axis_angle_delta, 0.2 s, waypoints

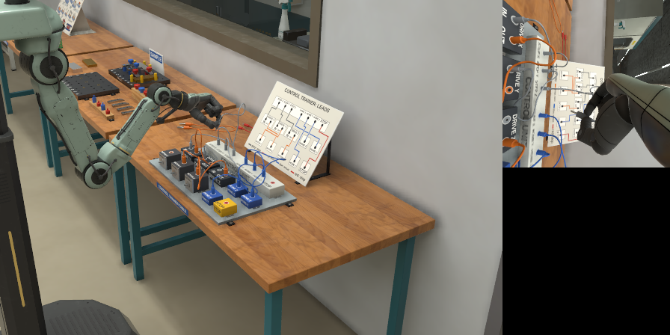R 672 -4 222, 56 -54 -62, 76 64 13, 0, tips 22 43 129, 25 66 131, 8 54 76, -14 51 67. Base. Camera -350 -1844 1078, 48 76 -44, 85 -53 1

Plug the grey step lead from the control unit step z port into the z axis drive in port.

position: -0.5 -1.2 -1.3; rotation: -0.86 -0.06 0.51 7.9; thumb: 0.2 1.4 -0.7; index: 0.3 -1.4 -0.9; middle: 0.0 0.0 0.0; ring: 0.0 0.0 0.0
base: 0.0 0.0 0.0
